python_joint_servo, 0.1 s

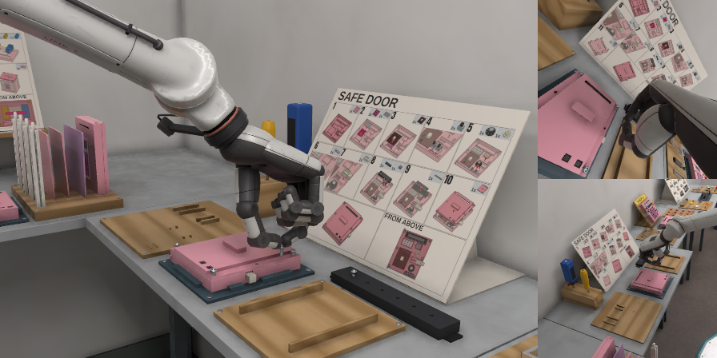R joints 67 5 111 -18 29 -13, 286 -555 52, -18 -13 -97, 54 -84 1, 0, tips 25 55 155, 26 77 158, 9 62 100, -14 58 89, -30 56 80. Torso joints 285. Base. Camera -509 -517 362, 97 -2 -25, -2 -100 1
arm.servo_j([1.162, 0.093, 1.934, -0.309, 0.502, -0.227])
arm.gripper.move(0.000)
arm.move_thumb(0.025, 0.055, 0.155)
arm.move_index(0.026, 0.077, 0.158)
arm.move_middle(0.009, 0.062, 0.100)
arm.move_ring(-0.014, 0.058, 0.089)
arm.move_little(-0.030, 0.056, 0.080)
torso.move(0.285)
base.move(0.000, 0.000, 0.000)

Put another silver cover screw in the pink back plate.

arm.servo_j([1.119, 0.035, 2.010, -0.368, 0.506, -0.141])
arm.move_thumb(0.024, 0.057, 0.154)
arm.move_index(0.026, 0.075, 0.157)
arm.move_middle(0.009, 0.061, 0.101)
arm.move_ring(-0.014, 0.058, 0.088)
